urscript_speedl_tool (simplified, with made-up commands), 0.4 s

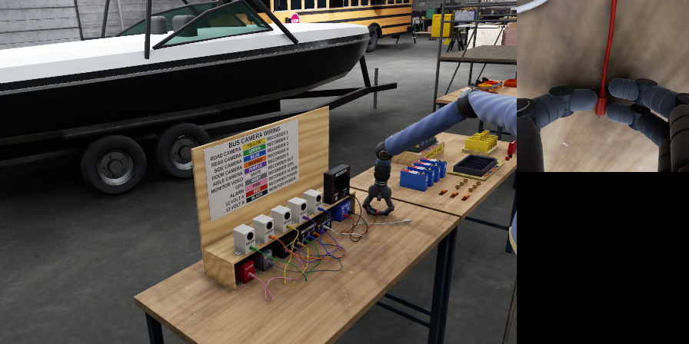R 553 1008 2012, -1 99 16, -93 -7 35, 10, tips 0 -18 159, 15 15 160, -15 15 160. Base. Camera 1012, -2 35 94, 100 5 0

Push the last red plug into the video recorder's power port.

speedl(in_tool([0.002, 0.000, 0.002, 0.00, 0.00, 0.00]), a=5)
rq_move(255)
set_thumb([0.000, 0.019, -0.009])
set_index([0.000, -0.015, -0.008])
set_middle([0.000, -0.014, -0.008])
set_base([0.000, 0.000, 0.000])
